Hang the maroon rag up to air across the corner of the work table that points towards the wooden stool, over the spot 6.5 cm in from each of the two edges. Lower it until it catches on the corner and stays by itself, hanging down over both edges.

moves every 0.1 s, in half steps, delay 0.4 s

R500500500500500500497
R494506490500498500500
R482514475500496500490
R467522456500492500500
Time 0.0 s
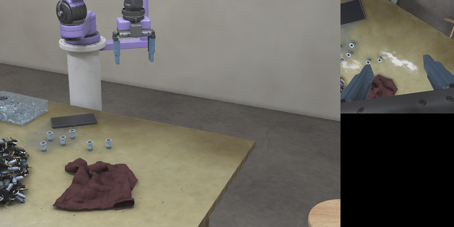C524 R476644659500600500597500526094e435544691

R455532438500488500483
R449538429500486500500
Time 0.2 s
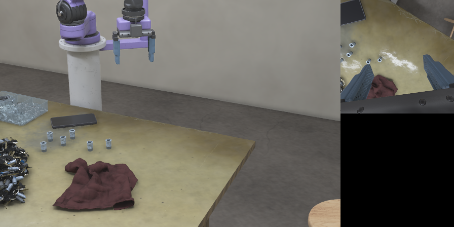C524 R475644658500600500596500527094e435544690

R447538425500486500493
R447538425500488500500
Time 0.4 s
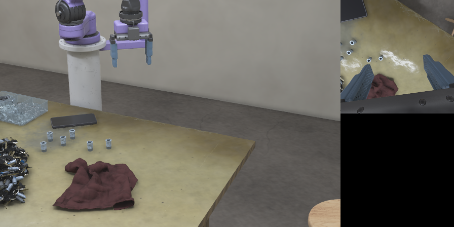C524 R472647654500600500596500529084e435545688

R446540427498486499494
R445540424497486501500
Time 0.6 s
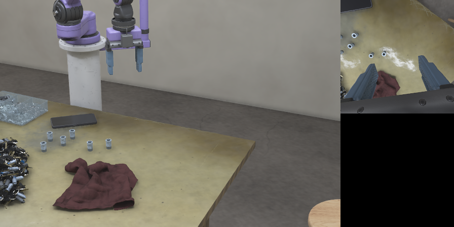C524 R466651646500600500594500534077e435546682

R445538424499486502493
R447538425500486500500
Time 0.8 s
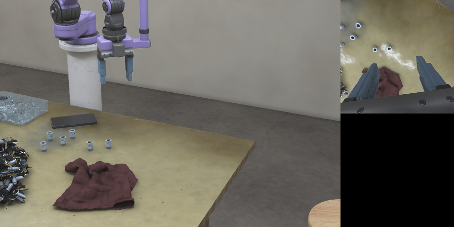C524 R460655637500600501592499539070e434549675

R447540425498486499494
R446542427497486501500
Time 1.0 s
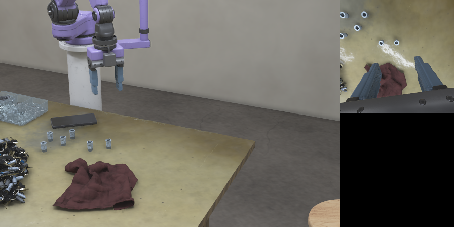C524 R453661627500600500589500545057e433553668

R449548429499486502500
R457558439500488500500
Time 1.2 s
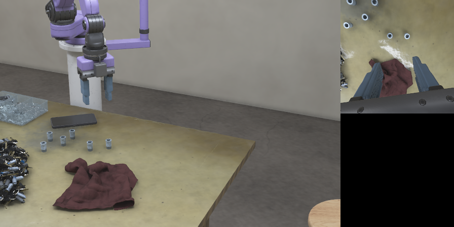C524 R448664620500600501587499549057e431557661

R469572457498492499500
R479568471498494499500
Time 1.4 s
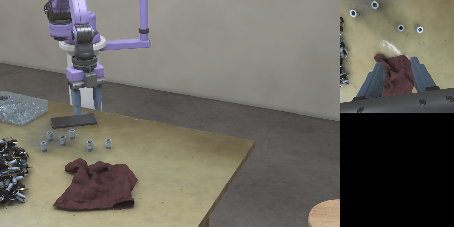C524 R442669612500600500584500554051e428562655

R487552482
R494530490499498502500
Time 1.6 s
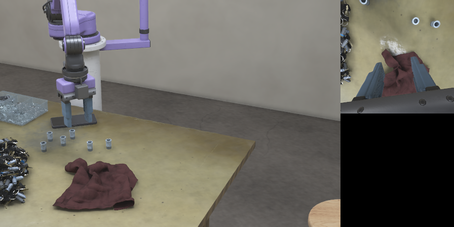C524 R437676605500600501582500558051e426568648

hold
R501500498
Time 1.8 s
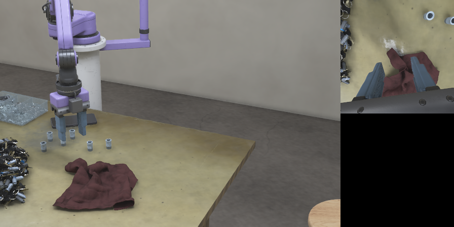C524 R434684601500600500580499560051e425575643

hold
hold
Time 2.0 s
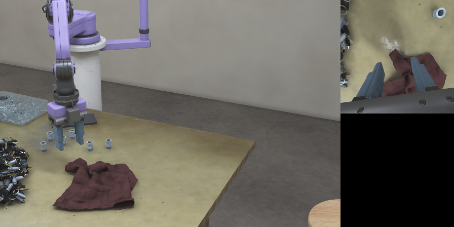C524 R434688600500600500580500560051e425578641

R500512500500502500500
R500532500500504500500
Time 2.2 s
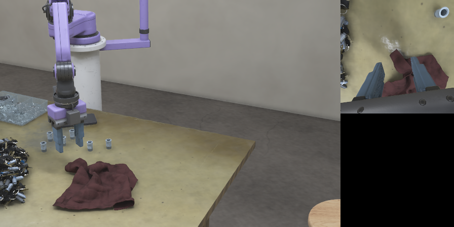C524 R434688600500600500580500560051e425578641

R499546502500506500500
R501552503
R501550503500502500500
R500542500
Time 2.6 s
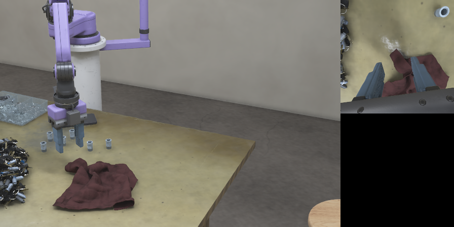C524 R434690600500600500580500560051e426580640

R498526499
R500510500
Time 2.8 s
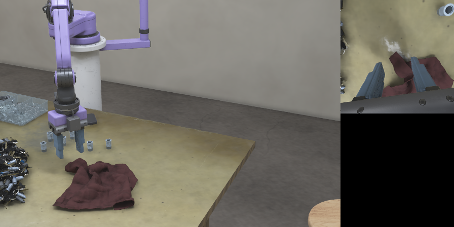C524 R434695600500600500582500558051e426584638

R500502500
hold
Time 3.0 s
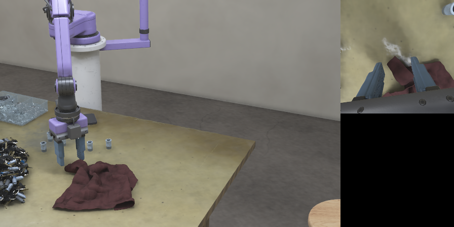C524 R434701600500600500582500557051e427588636

R500500500500500500460
R500500500500500500460
